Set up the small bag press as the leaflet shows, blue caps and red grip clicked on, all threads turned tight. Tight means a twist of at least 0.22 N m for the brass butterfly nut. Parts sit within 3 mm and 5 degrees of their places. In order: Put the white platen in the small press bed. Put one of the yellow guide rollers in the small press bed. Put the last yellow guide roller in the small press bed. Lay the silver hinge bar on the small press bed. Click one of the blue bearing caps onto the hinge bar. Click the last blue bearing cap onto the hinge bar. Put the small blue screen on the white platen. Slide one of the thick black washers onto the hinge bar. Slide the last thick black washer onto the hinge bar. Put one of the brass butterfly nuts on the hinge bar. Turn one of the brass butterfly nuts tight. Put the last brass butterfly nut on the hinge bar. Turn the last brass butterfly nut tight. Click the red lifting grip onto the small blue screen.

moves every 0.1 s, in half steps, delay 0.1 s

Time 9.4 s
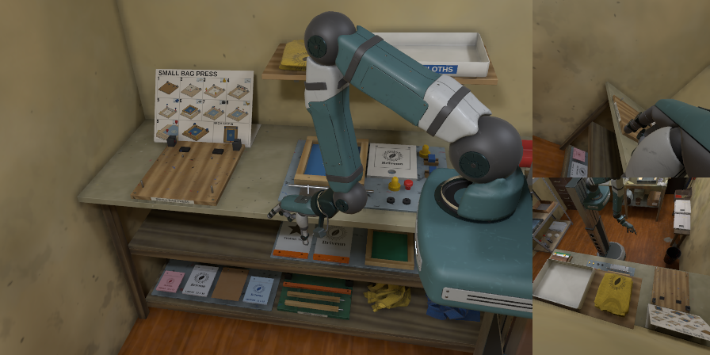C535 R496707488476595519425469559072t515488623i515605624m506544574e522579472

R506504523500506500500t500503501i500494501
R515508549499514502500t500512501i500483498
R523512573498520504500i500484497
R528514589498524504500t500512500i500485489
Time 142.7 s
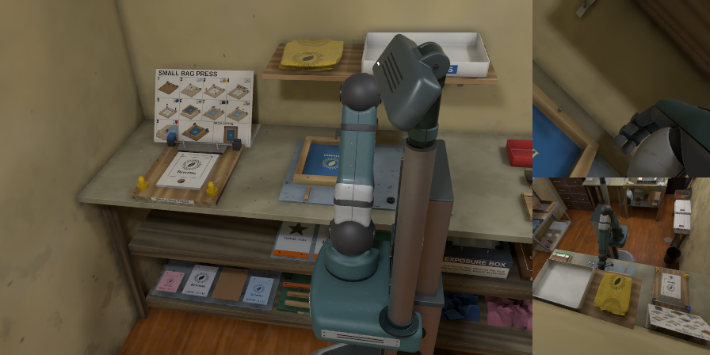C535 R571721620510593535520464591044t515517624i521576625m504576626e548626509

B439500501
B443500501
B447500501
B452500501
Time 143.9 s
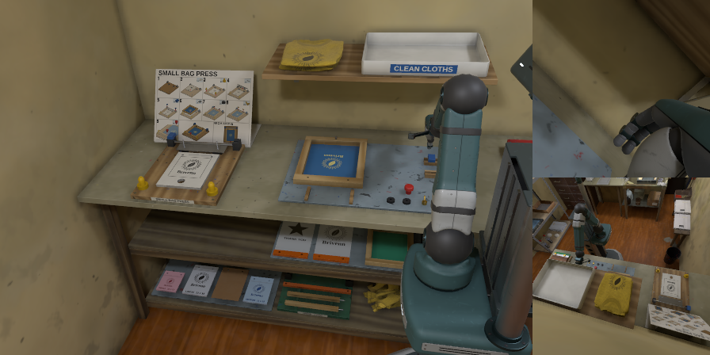C535 R623721609510593535520464591044t515517624i521576625m504576626e600626498

hold
R502508505493500501500i500501500
R505518507485502503500
R508526511478502507500
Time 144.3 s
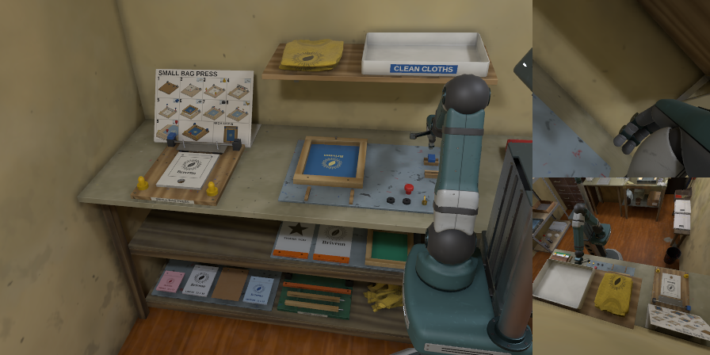C535 R624721609510594533519465592044t515517624i521576625m504576626e601626498

R509530514474502507500
R511532514474502507500
R511530514474502507500
R508526511478502507500
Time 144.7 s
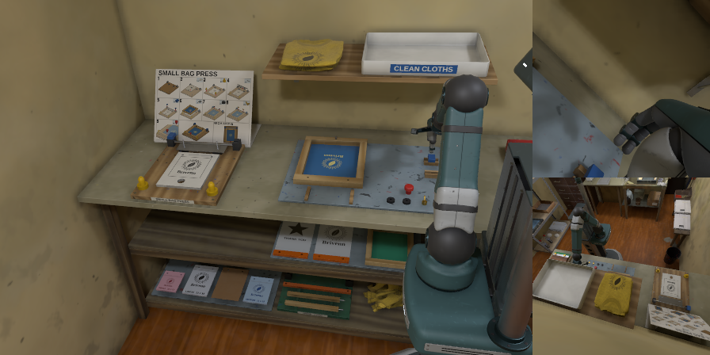C535 R625728611505599516522483596044t515517624i521576625m504576626e603629504

R506522510482502504500
R505516507487500504500
R504512505489500503500
hold
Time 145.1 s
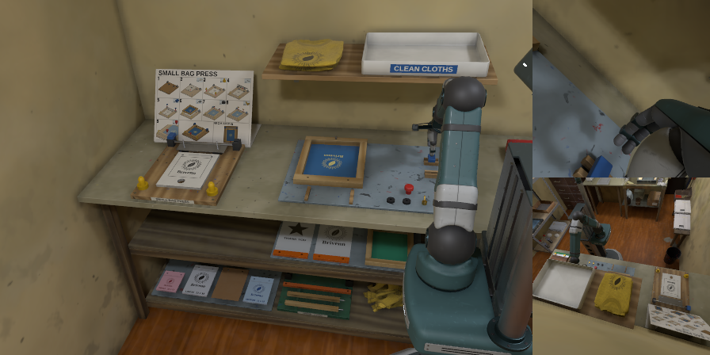C535 R627733613501600502523497597044t515517624i521576625m504576626e605633510

R502502501
R500500500500500500500
hold
R500502500
R500512500
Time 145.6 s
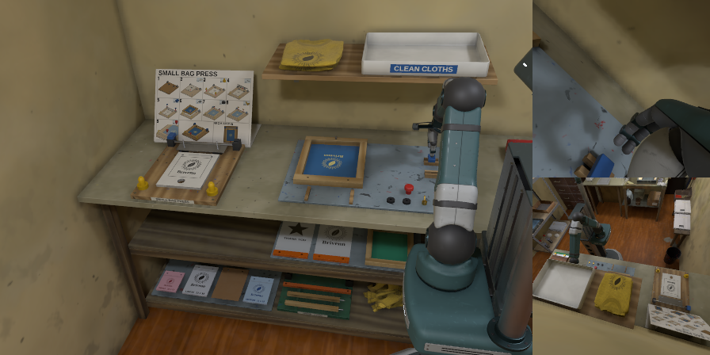C535 R627733613501600500524500597044t515517624i521576625m504576626e605634511

R500524500
R500532500
R500530500
R500526500
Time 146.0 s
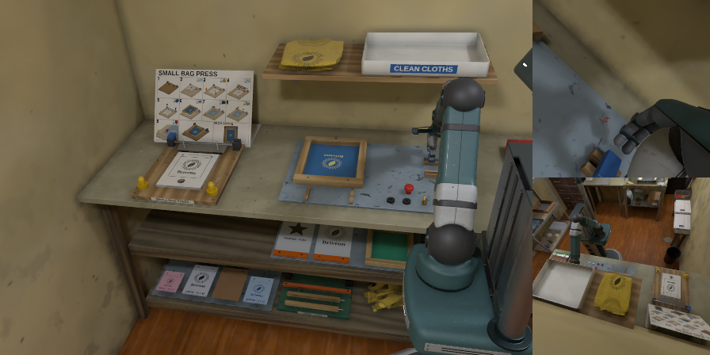C535 R627738613501600500524500597044t515517624i521576625m504576626e605635513

R500520500
R500510500
hold
hold
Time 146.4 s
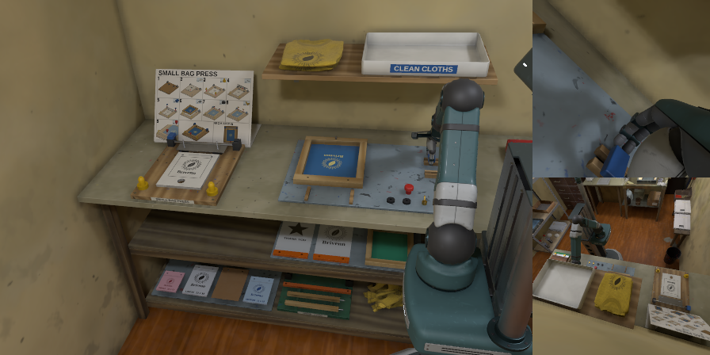C535 R627742613501600500524500597044t515517624i521576625m504576626e606637515

hold
Rt500505500i500495500m500494499
hold
Rm500495500
Rt500504500i500496500m500496500
Ri500496500m500501500
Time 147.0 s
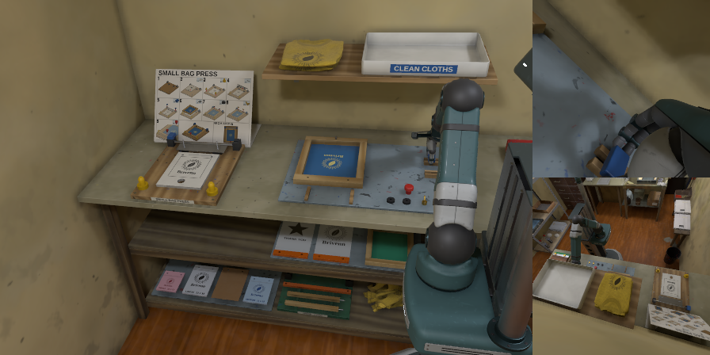C535 R627742613501600500524500597035t515521624i521572625m504571625e606637515

Rt500498500i500496500
Rt500504499i500498499m500498499
Rt501514497i500493498m500494499
Rt502522494i499487496m500491498
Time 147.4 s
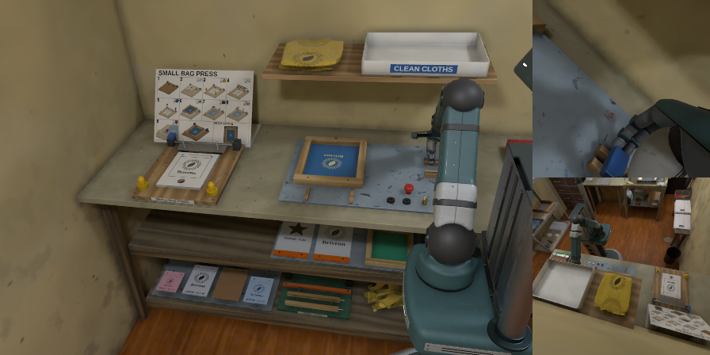C535 R627742613501600500524500597034t515521624i521570625m504571625e606637515

Rt502522494i499486496
R500498500t502522494i499485496m500491497
R501480498501498498500
R501458498505498498500
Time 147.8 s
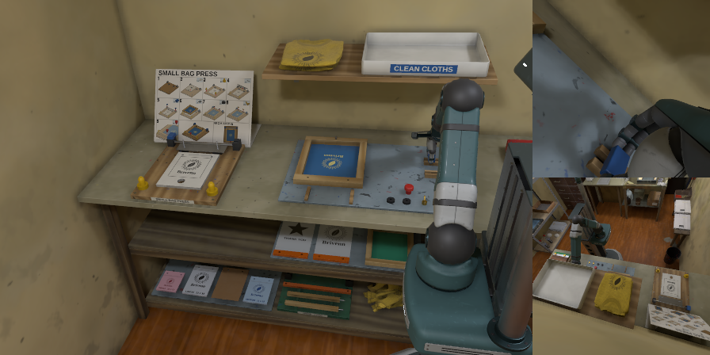C535 R627742613501600500524500597031t515524624i521569625m504570625e606637515

R499438497515500497500
R496428495525500495500
R491434495529498492500
R487448495531498491500
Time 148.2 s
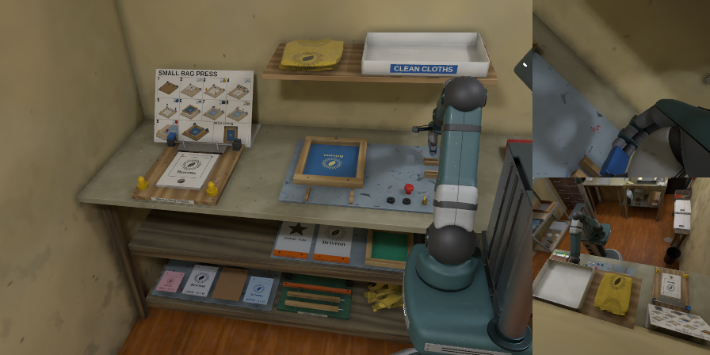C535 R627730613504599510523489597030t515523624i520569625m504569625e604632508

R487462500529498492500
R487470500523498494500
R489478499518498496500
R492484498513498497500
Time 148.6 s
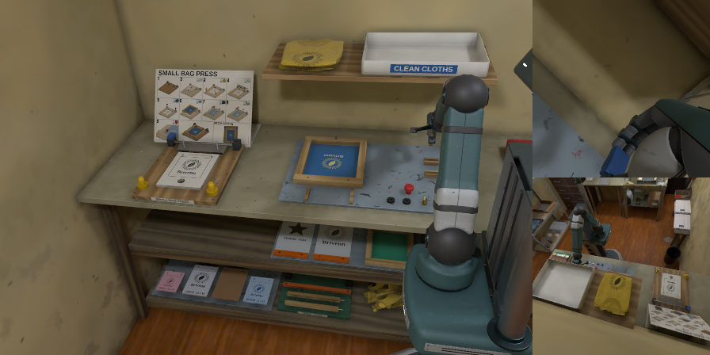C535 R625721613508595530520469593030t515523624i520569625m504569625e602627501

hold
R500498500503500499500
R500500500
Rt501522494i500486497
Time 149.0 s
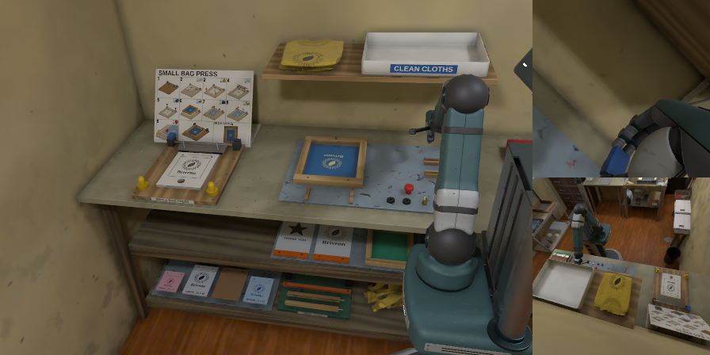C535 R624719613510593536519463591030t515523624i520569625m504569625e601627499

hold
B503500500
B508500500
B516500500
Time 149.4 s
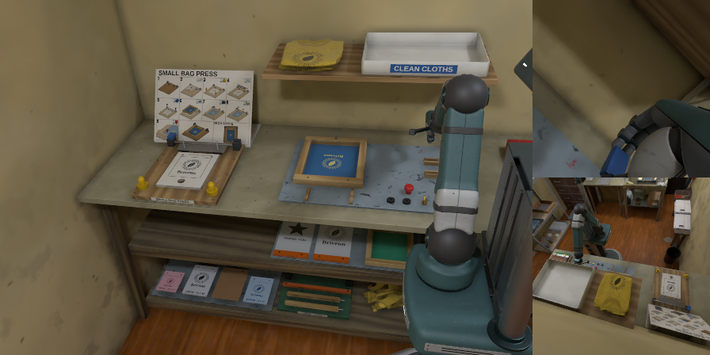C535 R623719613510593536519463591030t515523624i521569625m504569625e601627499

B523500500
B529500500
B535500500
B541500500
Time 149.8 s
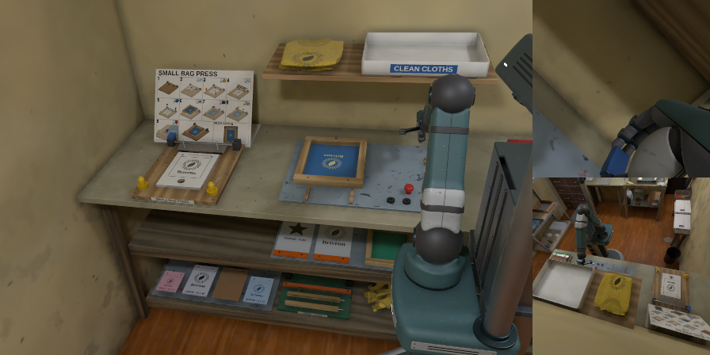C535 R615719615510593536519463591030t515523624i521569625m504569625e592627501

B547500500
B552500500
B557500500
B561500500
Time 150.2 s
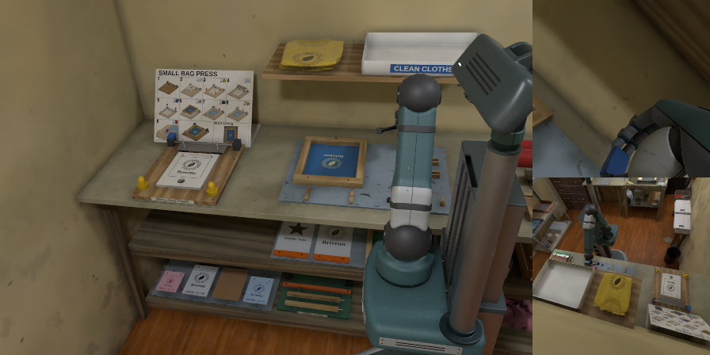C535 R596719619510593536519463591030t515523624i521569625m504569625e574627505

B565500500
B568500500
B571500500
B573500500
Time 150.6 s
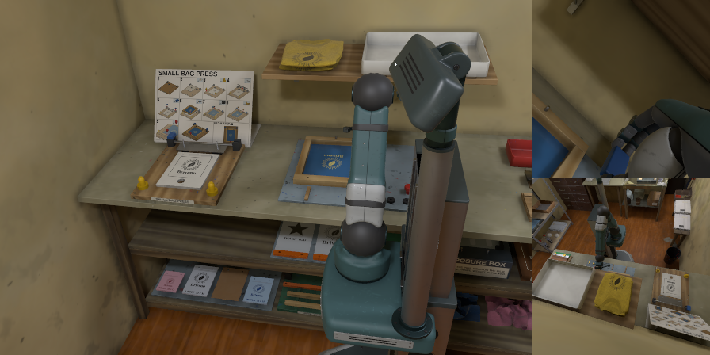C535 R570719624510593536519463591030t515523624i521569625m504569625e547627511

B574500500
B576500500
B576500500
B576500500
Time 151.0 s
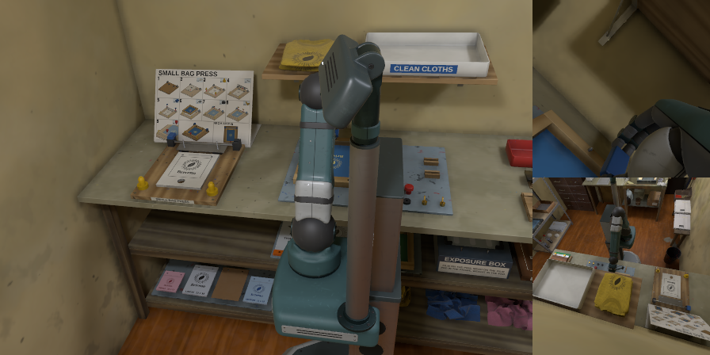C535 R539719631510593536519463591030t515523624i521569625m504569625e517627517

B575500500
B573500500
B571500500
B569500500
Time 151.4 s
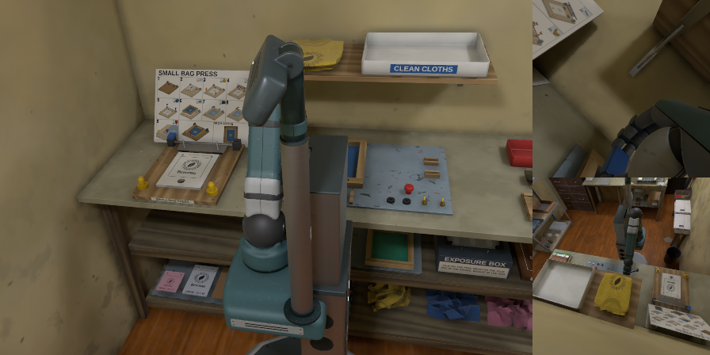C535 R508719637510593536519463591030t515523624i521569625m504569625e486627524

B566500500
B562500501
B558500501
B553500500
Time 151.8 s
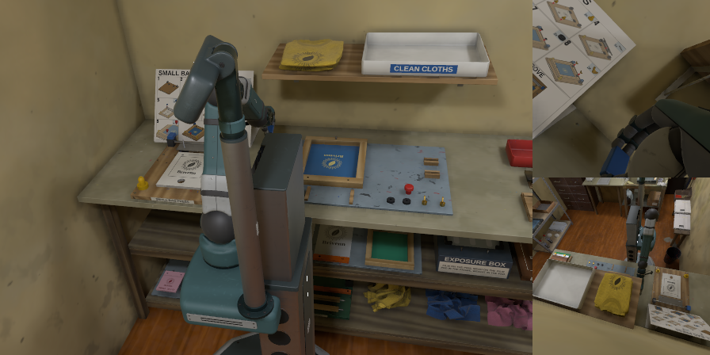C535 R481719643510593536519463591030t515523624i521569625m504569625e459627529

B548500500
B543500500
B537500500
B531500500
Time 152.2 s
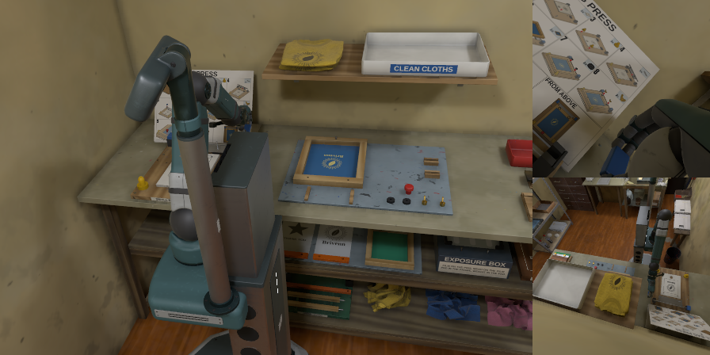C535 R461719648510593536519463591030t515523624i521569625m504569625e438627534

B524500500
B518500500
B511500500
hold
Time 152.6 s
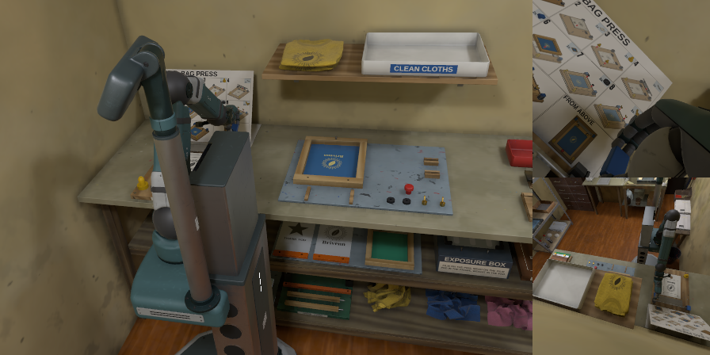C535 R450719650510593536519463591030t515523624i521569625m504569625e428627536

hold
hold
hold
hold
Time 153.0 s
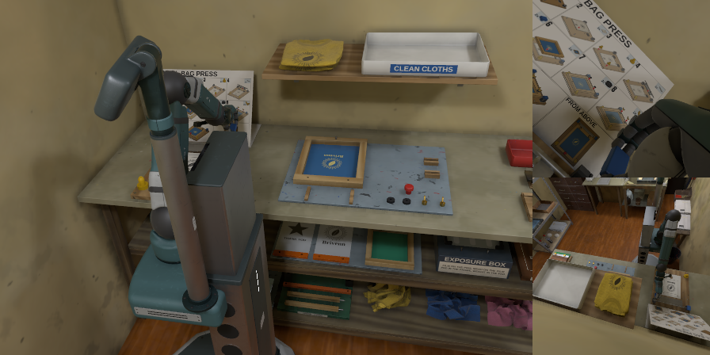C535 R449719650510593536519463591030t515523624i521569625m504569625e426627536

hold
R501504507492500503500
R502508514483502507500
R503512524475502509500
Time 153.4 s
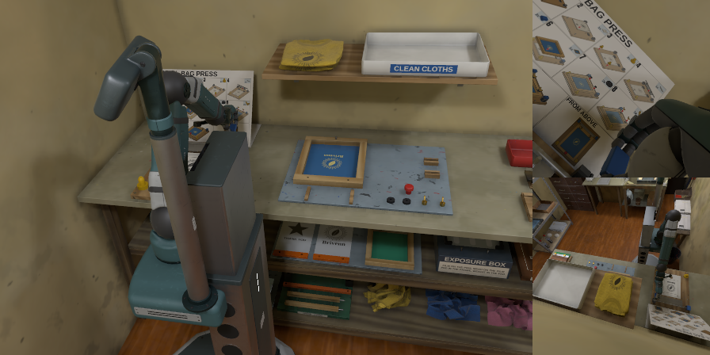C535 R449719650509594534519465592030t515523624i521569625m504569625e427627537

R504514527470502509500
R503516524469502509500
R502516522471502508500
R502522519476502508500
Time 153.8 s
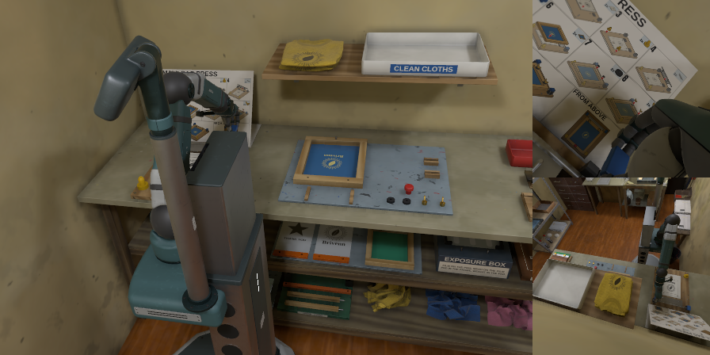C535 R449722655503599514522485596030t515523624i521569625m504569625e428631544

R501530516483502507500
R502532510489502503500
R502526505
R500514500
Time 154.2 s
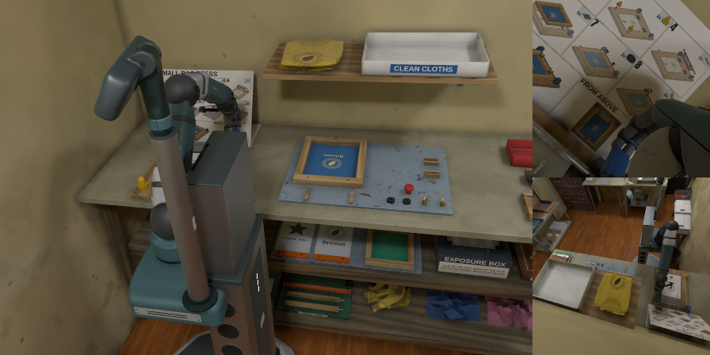C535 R450728657498600500524500597030t515523624i521569625m504569625e430636551

R500504500
hold
hold
R500502500
R500506500500498500500
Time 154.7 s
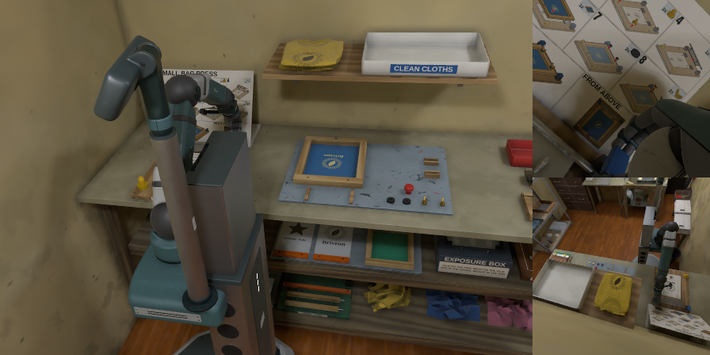C535 R450730658498600500524500597030t515523624i521569625m504569625e430636552

R500510500498498499500
R500512500
R500512500
R500512500
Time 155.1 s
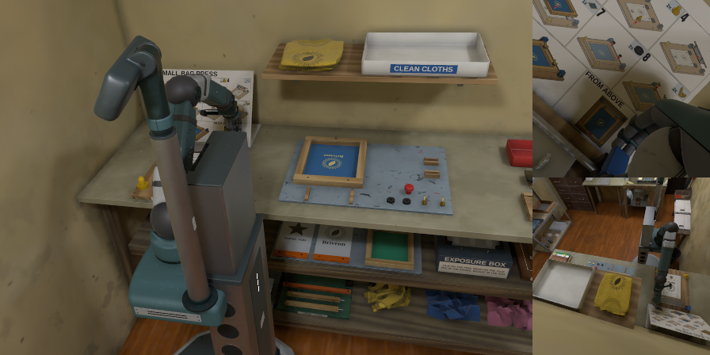C535 R450732658499600499523501597030t515523624i521569625m504569625e430637553

R500510500
R500510500
R500508500
hold
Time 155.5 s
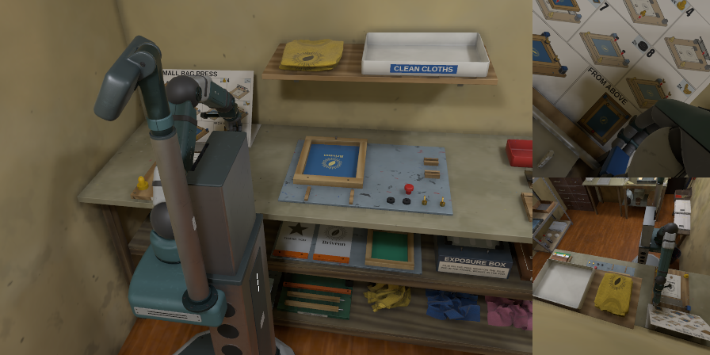C535 R450734658499600499523501597030t515523624i521569625m504569625e430638554

hold
R500508500t501526493i499484495m500490497
R500514500t502530490i499481493m501489496
R499516497t502531489i499480493m501489496
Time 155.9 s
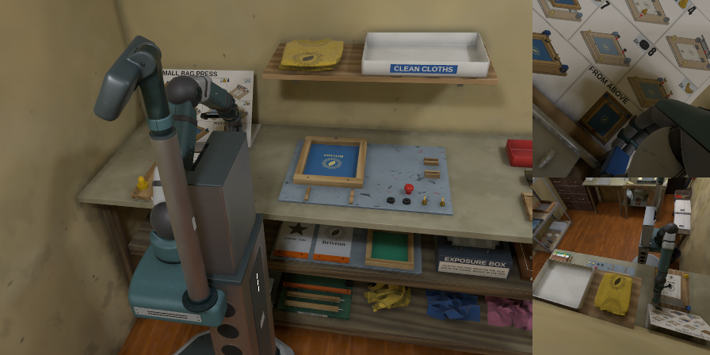C535 R450735658499600500523501597030t515523624i521568625m504569625e430638554

R499520497t502532489
R499524497i500481494
R501526498
R501526498t504532489
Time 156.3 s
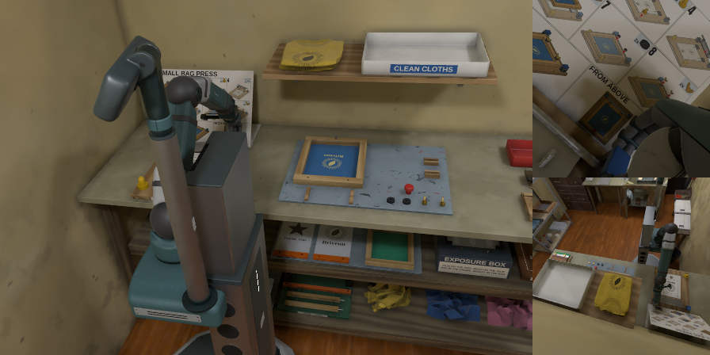C535 R450735658499600501523500597030t515524624i520568625m505569624e430638555

hold
hold
R498514499500500500500
R498504499
R499502497
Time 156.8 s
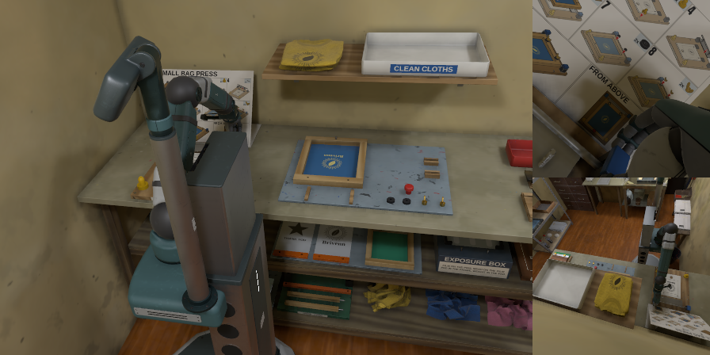C535 R450735658499600501523499597030t515524624i521568625m505569624e430638555

hold
hold
R500500500
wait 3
Rt503527491i499483495m500491497
Rt501512497i500493498m500496499
Rt500499500i500501500m500501500
Rt500497500i500503500m500503500
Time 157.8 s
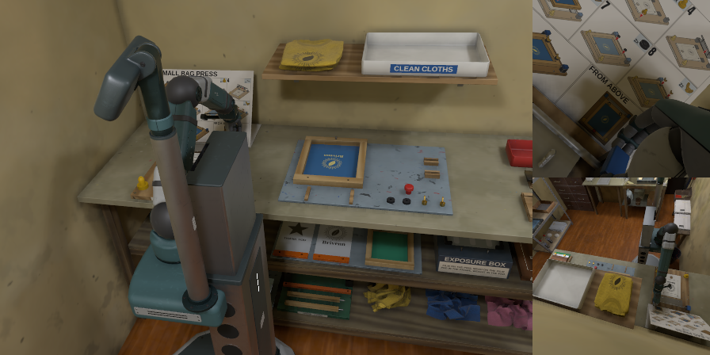C535 R450735658499600501523500597030t515523624i521569625m505569625e430638554

Rt500496500i500504500m500504500
Rt500495500i500506500m500506500
Ri500504500m500504500
Rt500498500m499502500
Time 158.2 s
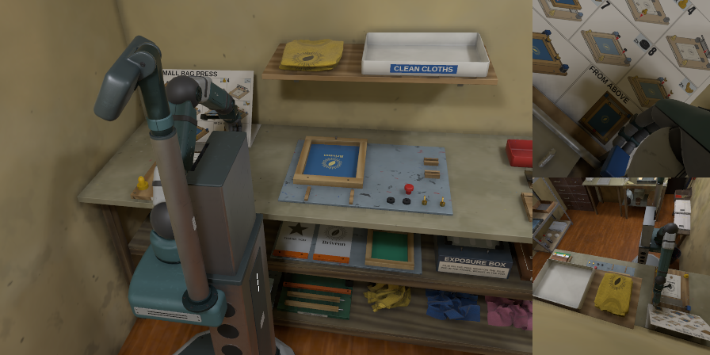C535 R450735658499600501523500597039t515519624i521573625m505574625e430638554

R500498500
R500486500
R499468497503500499500
R490456481508498497500
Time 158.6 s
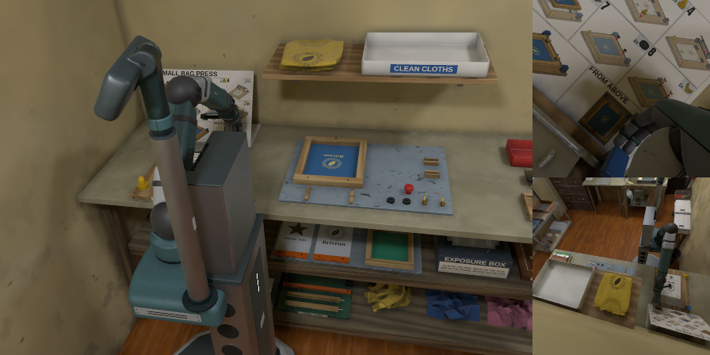C535 R450734658499600501523500597043t515517624i521575625m504576625e430638554

R477454461513496497500
R462464438513496497500
R451478421513494497500
R447486412511492497500
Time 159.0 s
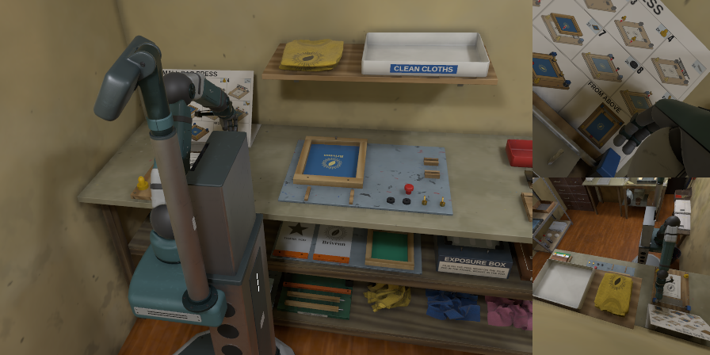C535 R445726651501600508521492597043t515517624i521575625m504576625e427630543

R448490410510492498500
R452494410510492498500
R456498412508492497500
R461498419507492499500
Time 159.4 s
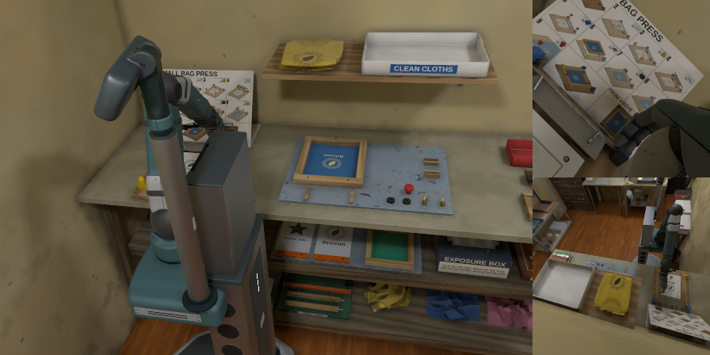C535 R435723632502598517516483597043t515517624i521575625m504576625e422623526

R464500430507494499500
R471500442507494499500
R476500454
R485500472502498501500
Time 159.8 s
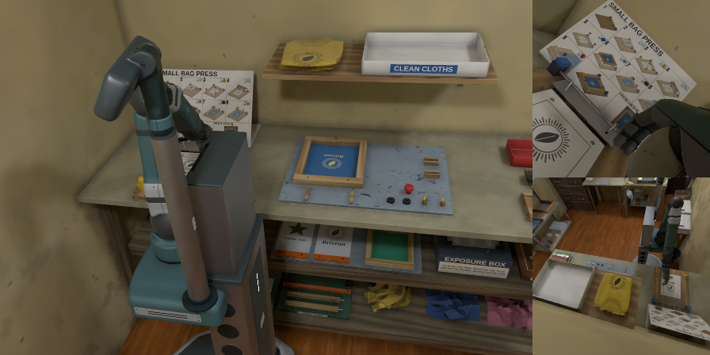C535 R428723617503597523511476597043t515517624i521575625m504576625e420620511

hold
R498502499
hold
hold
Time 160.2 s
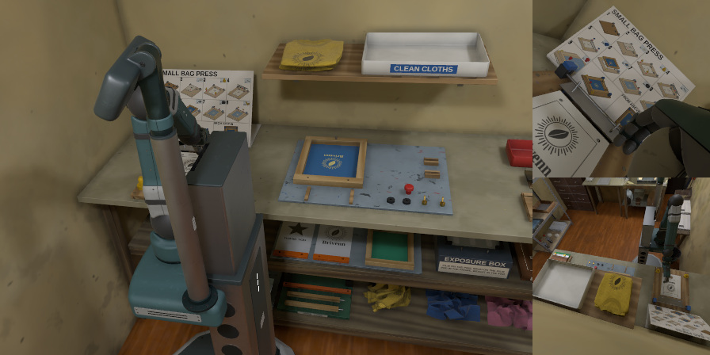C535 R426723614502597524510476596043t515517624i521575625m504576625e419619508

B496500500
B489500500
B479500499
B470500499
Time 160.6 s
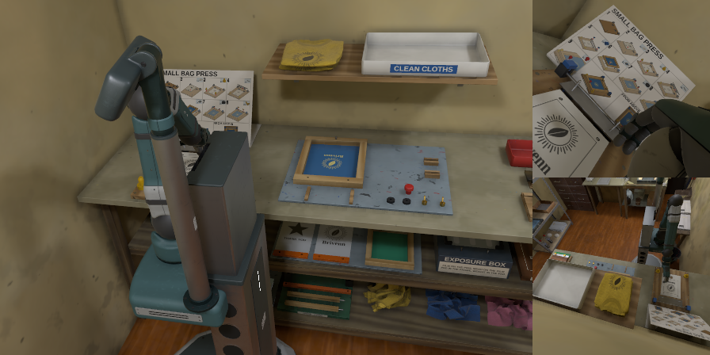C535 R427723613502597524510476597043t515517624i521575625m504576625e421619508

B460500498
B453500498
B446500498
B440500498
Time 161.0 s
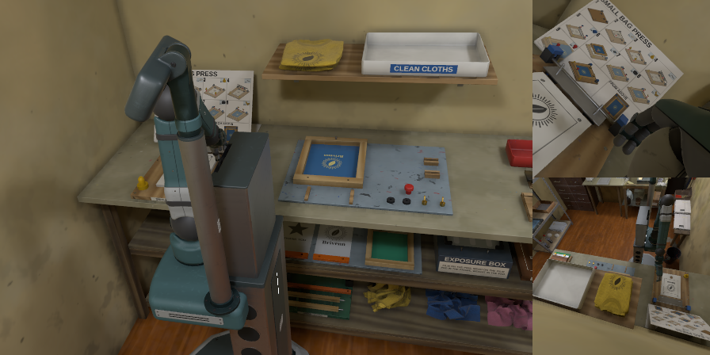C535 R443723610502597524510476596043t515517624i521575625m504576625e436619504

B435500498
B431500498
B429500497
B428500497
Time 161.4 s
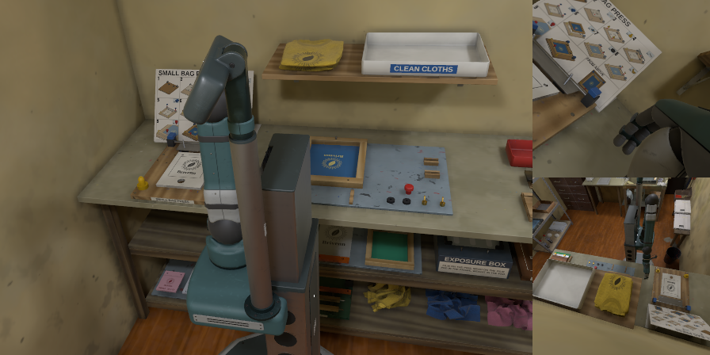C535 R470723604502597524511476596043t515517624i521575625m504576625e462619499

B429500497
B430500498
B433500498
B438500498
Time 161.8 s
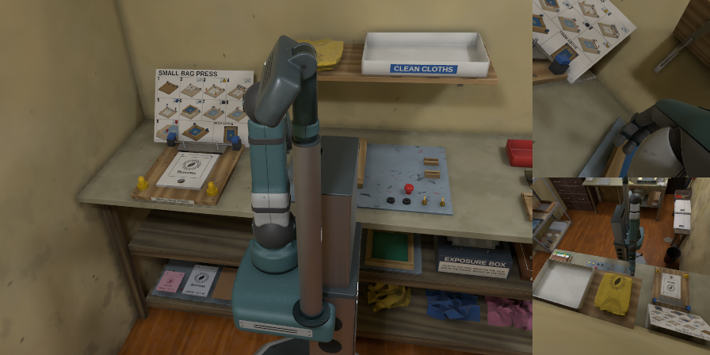C535 R500723598502597524512476596043t515517624i521575625m504576625e492619492

B444500498
B450500498
B458500498
B466500498
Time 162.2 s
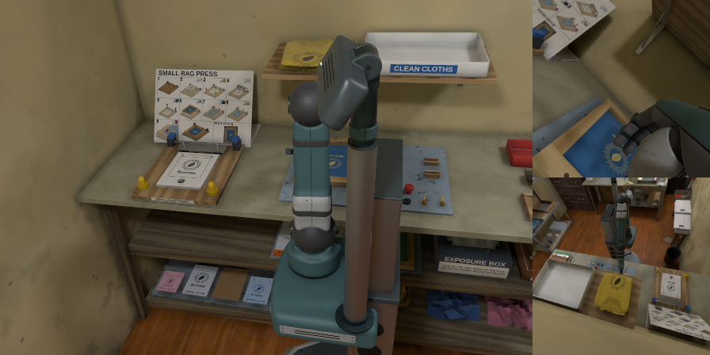C535 R524723592503597524512476596043t515517624i521575625m504576625e515619487

B475500499
B485500500
hold
hold
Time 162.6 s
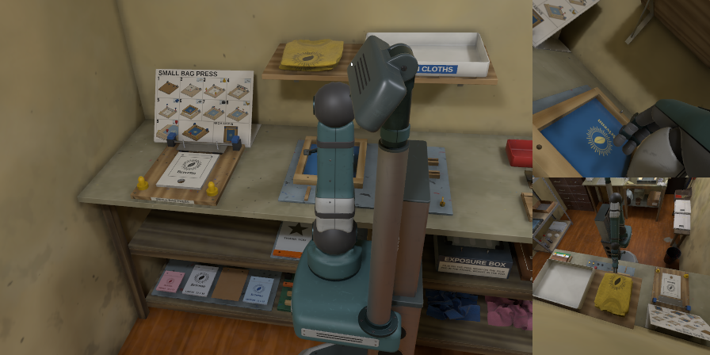C535 R536723590503597524512476596043t515517624i521575625m504576625e526619485

hold
hold
Rt500499500i500502500m500502500
R499500502496494495500t500498500i500503500m500503500
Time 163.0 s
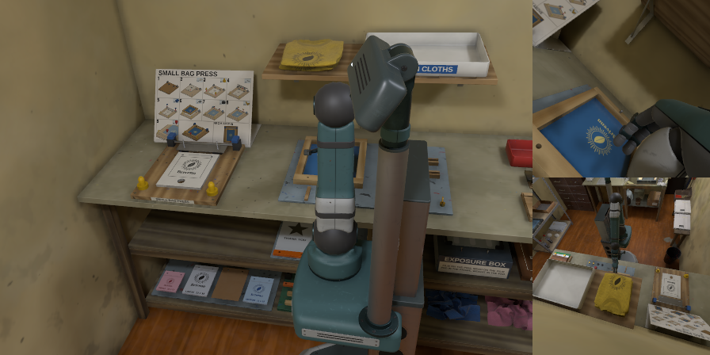C535 R536723590503597524512476596043t515517624i521575625m504576625e526619485

R497502501489488490500
R497502501483482485500
R498502504481478481500
R498502504479476480500
